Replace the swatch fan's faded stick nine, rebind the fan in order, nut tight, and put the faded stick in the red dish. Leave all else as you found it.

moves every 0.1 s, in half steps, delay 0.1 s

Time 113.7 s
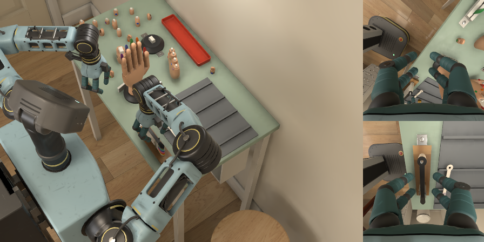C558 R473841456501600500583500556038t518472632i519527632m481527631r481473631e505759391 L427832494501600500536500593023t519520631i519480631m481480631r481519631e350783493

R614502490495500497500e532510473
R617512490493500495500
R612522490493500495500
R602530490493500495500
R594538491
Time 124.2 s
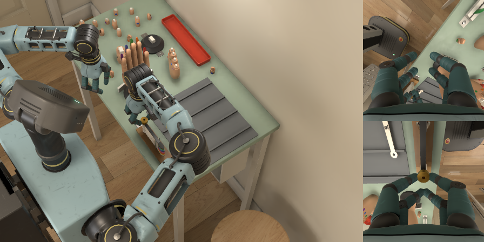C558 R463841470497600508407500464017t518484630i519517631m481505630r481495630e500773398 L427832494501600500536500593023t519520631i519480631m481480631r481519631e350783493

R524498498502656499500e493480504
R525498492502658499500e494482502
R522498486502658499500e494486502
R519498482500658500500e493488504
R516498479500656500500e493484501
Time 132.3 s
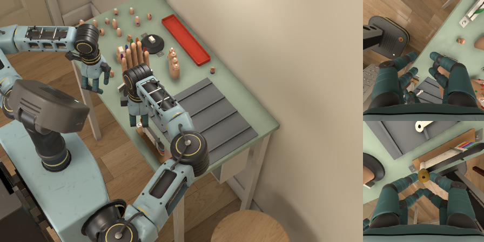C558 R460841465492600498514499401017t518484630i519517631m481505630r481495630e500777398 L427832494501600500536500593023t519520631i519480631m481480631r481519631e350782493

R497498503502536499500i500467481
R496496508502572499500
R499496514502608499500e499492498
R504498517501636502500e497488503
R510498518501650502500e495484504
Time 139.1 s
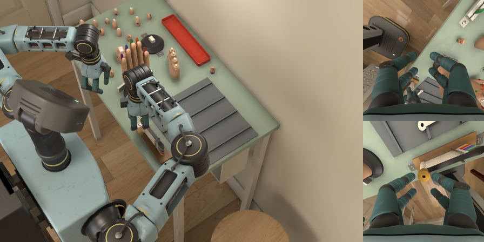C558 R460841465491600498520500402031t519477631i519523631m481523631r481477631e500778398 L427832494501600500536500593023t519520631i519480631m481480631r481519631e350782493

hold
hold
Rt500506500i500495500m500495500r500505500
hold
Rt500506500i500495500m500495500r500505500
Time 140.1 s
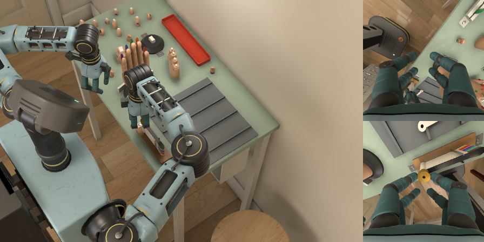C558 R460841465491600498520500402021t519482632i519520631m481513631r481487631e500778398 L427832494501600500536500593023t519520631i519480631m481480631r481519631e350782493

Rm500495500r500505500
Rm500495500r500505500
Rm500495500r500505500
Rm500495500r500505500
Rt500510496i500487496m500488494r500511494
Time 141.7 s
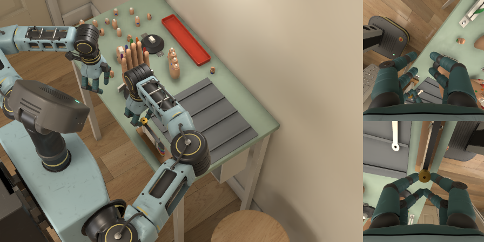C558 R462841469494600506425500434017t519486630i519519631m481505630r481495630e500775398 L427832494501600500536500593023t519520631i519480631m481480631r481519631e350783493

R523498502502658499500
R523498496502658499500e493484504
R524498491500658500500e493482504
R521498485500656500500e491482505
R519498482500656500500e493488504
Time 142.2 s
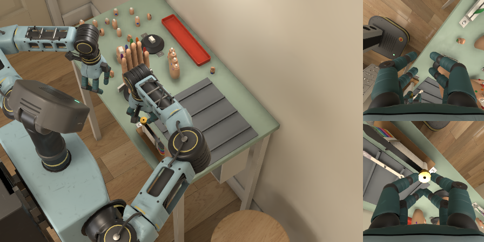C558 R466841470503600508407500536017t519486630i519519631m481505630r481495630e500772398 L427832494500600500536500593023t519520631i519480631m481480631r481519631e350783493

R515498477500658500500e494488502
R511498475500658500500e493488504
R504498473500658500500e491488505
R498498473500656500500t500520491i500466481e493490504
R494498474500656500500e494492502
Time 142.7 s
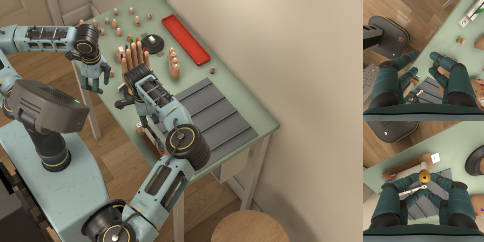C558 R470841465509600500501500600017t519486630i519519631m481505630r481495630e498768399 L427832494500600500536500593023t519520631i519480631m481480631r481519631e350782493

R489498475500656500500e494492502
R485498479500658500500e493492504
R480498483500658500500e493492504
R477498488500658500500e493492504
R478498492500652500500e493492504
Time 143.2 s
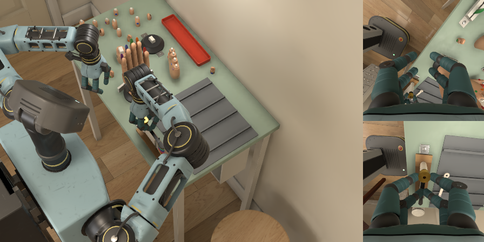C558 R467841461504600492589500545017t519486630i519518631m481505630r481495630e497766399 L427832494501600500536500593023t519520631i519480631m481480631r481519631e350782493

R481498496500630500500
R486498499500600500500t500516493i500473487m500477485r500523486
R492498499500562500500t500506498i500490497m500492496r500508496
Rt500499500i500501500m500501500r500499500
Rt500497500i500503500m500503500r500497500
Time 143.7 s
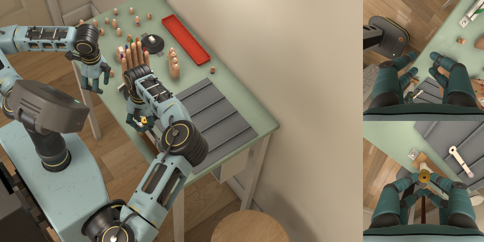C558 R463841461497600491596500471018t519485630i519519631m481505630r481494630e497765399 L427832494501600500536500593023t519520631i519480631m481480631r481519631e350782493

Rt500495500i500505500m500505500r500495500
Rt500491500i500509500m500515500r500486500
Ri500507500m500515500r500486500
Rt500497501i500501500r500489501
R500498497500492500500i500496500m500506500
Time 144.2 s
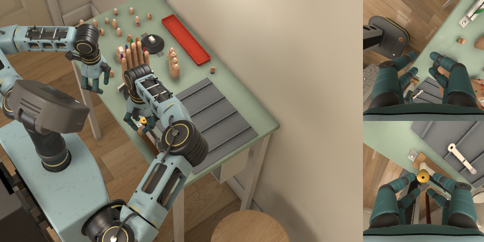C558 R463841461497600492595500469035t519476631i519527631m481517631r481483630e497765399 L427832494501600500536500593023t519520631i519480631m481480631r481519631e350782493

R506494495500452500500i500496500r500497500
R513490494500406500500t500501500r500498500e502502499
R520492496500368500500e501506502
R523494499500352500500e503506500
R521498506500346500500e503510500
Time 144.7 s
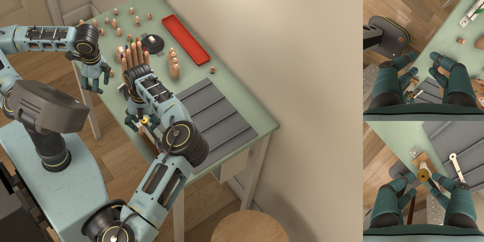C558 R465840461501600491600500508031t519476631i519524631m481523631r481477631e497766399 L427832494501600500536500593023t519520631i519480631m481480631r481519631e350783493

R519498510500344500500e503510500
R514500514500344500500e503512500
R511498517500344500500e503512500
R507498520500346500500e503514500
R502498521500346500500e503514500
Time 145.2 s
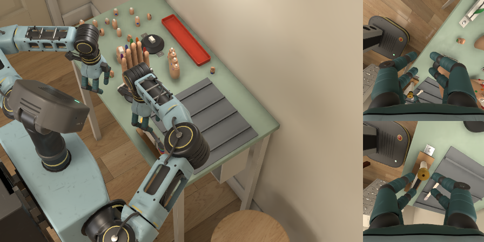C558 R469840463508600496540500592031t519476631i519524631m481523631r481477631e498767398 L427832494501600500536500593023t519520631i519480631m481480631r481519631e350782493

R497500521500346500500e503514500
R493500519500344500500e503514500
R487500516500344500500e503514500
R483498514500344500500e501514502
R479500510500344500500e503518500
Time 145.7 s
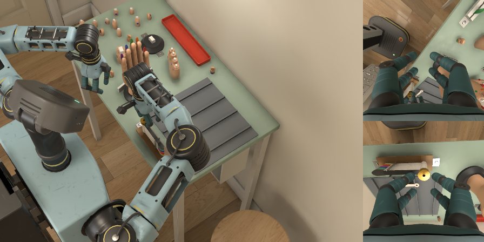C558 R468840468506600506429500571031t519476631i519524631m481523631r481477631e499771398 L427832494501600500536500593023t519520631i519480631m481480631r481519631e350782493

R477498507501344502500e503516500
R477500501501344502500e504518499
R476498497501346502500e503518500
R477498491500346500500e502516499
R478500487500346500500e500516500
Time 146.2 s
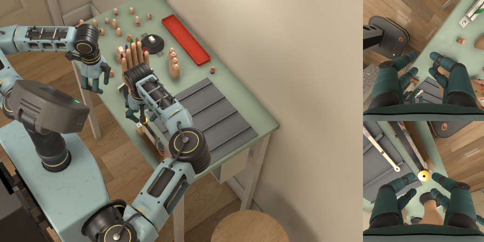C558 R464840470498600508402500481031t519476631i519524631m481523631r481477631e500773398 L427832494501600500536500593023t519520631i519480631m481480631r481519631e350783493

R482504481500344500500e500516500
R488508479500352500500
R493506482501392502500
hold
R498500494500476500500
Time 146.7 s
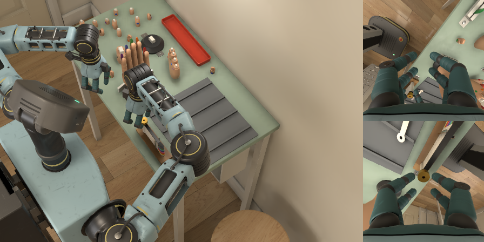C558 R461841467492600502469500405031t519476631i519524631m481523631r481477631e501777398 L427832494501600500536500593023t519520631i519480631m481480631r481519631e350782493

hold
hold
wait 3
R497498497
hold
hold
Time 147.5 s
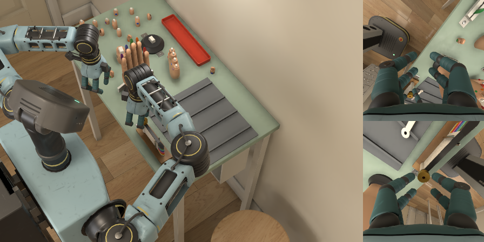C558 R460841467492600502475500403031t519476631i519524631m481523631r481477631e500777398 L427832494500600500536500593023t519520631i519480631m481480631r481519631e350782493

hold
hold
Rt500505500i500495500m500496500r500505500
hold
Rt500505500i500495500
Rt500506500i500495500m500496500r500505500
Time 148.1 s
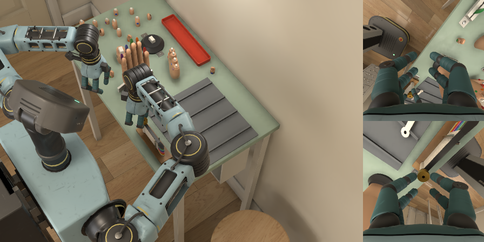C558 R460841467492600502475500403022t519481631i519519631m481519631r481481631e500777398 L427832494501600500536500593023t519520631i519480631m481480631r481519631e350782493

Ri500495500m500496500
Rt500500499i500501500r500504500
Rt500499499i500500499m500496500r500505500
Rm500496500
Rr500505500
Rm500496500r500505500
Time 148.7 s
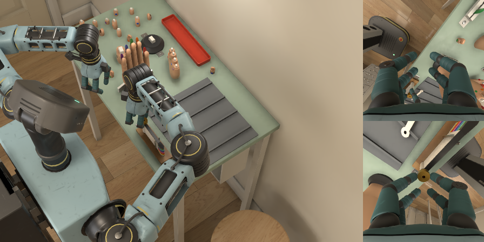C558 R460841467492600502475500403022t519482631i519520631m481514631r481487631e500777398 L427832494501600500536500593023t519520631i519480631m481480631r481519631e350782493

Rm500496500
Ri500501500r500505500
Rm500496500r500505500
Rm500496500
hold
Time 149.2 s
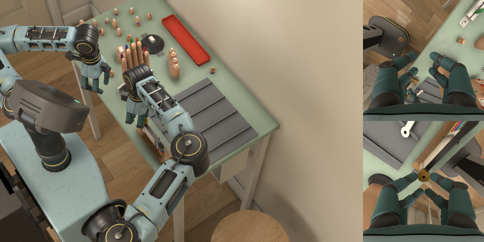C558 R460841467492600502475500403023t519481631i519520631m481510631r481494631e500777398 L427832494501600500536500593023t519520631i519480631m481480631r481519631e350782493

Rm500496500
Rt500504499i500493498m500494497r500507497
Rt500513495i500480493m500481490r500520489
Rt500521491i500469485m500471481r500531479
Rt500522490i500468483m500469479r500532477
R500498500502514499500t500521490
R500498503502536499500
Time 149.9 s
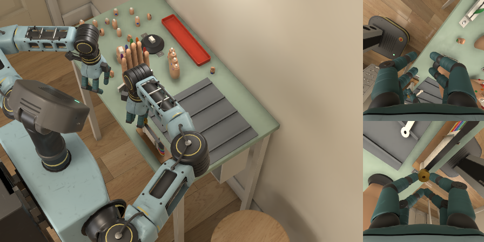C558 R460841467492600502475500403017t519485630i519517630m481506630r481497631e500777398 L427832494501600500536500593023t519520631i519480631m481480631r481519631e350782493

R504498507502570499500
R506498510500604500500e497488500
R513498512500630500500e497486500
R517498511500644500500e496482501
R519498507503650500500e497486503
